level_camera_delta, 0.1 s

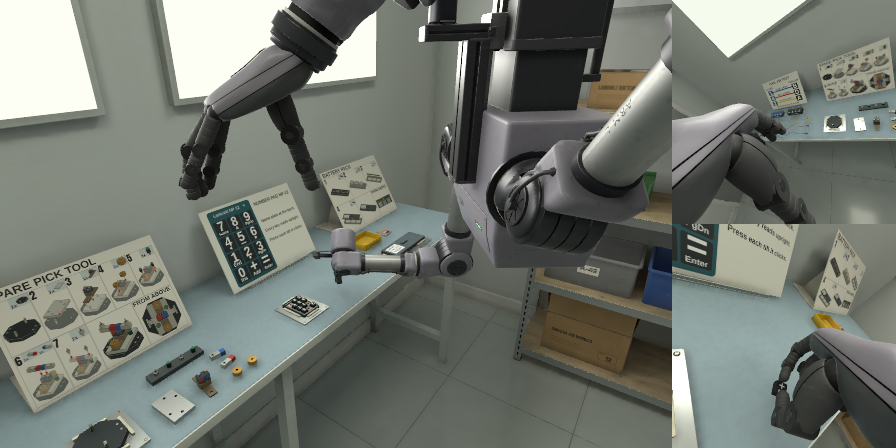R -14 706 1191, -2 100 3, 0 -3 100, 4, tips 15 32 109, 22 57 110, 5 45 63, -12 43 56, -28 40 51. L -90 128 429, 0 100 0, 100 0 -4, 96, tips 15 12 123, 26 -105 124, 5 -106 125, -16 -106 122, -40 -102 103. Base. Camera 759, -1 39 92, 100 3 0

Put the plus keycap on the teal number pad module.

R456502452500462501496t501508497i500493496m500500500r500499501l500500500 L500500500500500500500
